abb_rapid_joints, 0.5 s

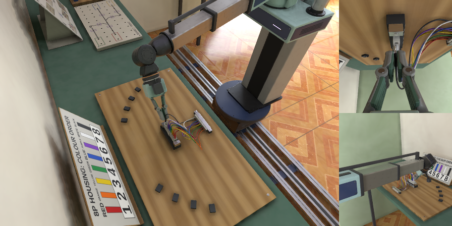R joints -11 85 190 188 40 -79 -85, 867 310 84, 0 64 -77, -100 0 0, 5. Torso joints 658. Camera 1098 769 747, -30 -54 -78, -88 47 1
MoveAbsJ [-11.3,84.8,190.1,187.7,39.9,-79.0,-84.7], vmax, fine, tool0;
g_MoveTo 4.6;
Set_torso [657.6];

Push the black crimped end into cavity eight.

MoveAbsJ [-11.3,83.8,189.7,187.4,40.0,-78.2,-85.3], vmax, fine, tool0;
g_MoveTo 0.2;
